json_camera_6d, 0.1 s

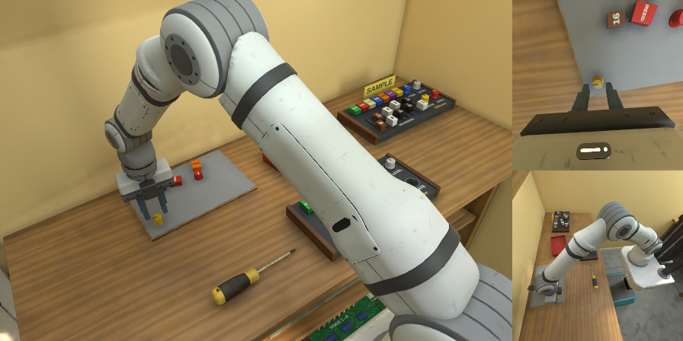R -231 91 886, 5 75 66, 89 -34 31, 30. Base. Camera 1541, -6 -75 -66
{"arm": {"position": [-0.231, 0.091, 0.886], "rotation": [-0.460, -0.568, 0.683, 0.886, -0.340, 0.315], "gripper": 0.030}, "base": [0.000, 0.000, 0.000]}

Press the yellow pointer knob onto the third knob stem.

{"arm": {"position": [-0.231, 0.091, 0.886], "rotation": [-0.459, -0.569, 0.682, 0.887, -0.338, 0.315], "gripper": 0.030}, "base": [0.000, 0.000, 0.000]}
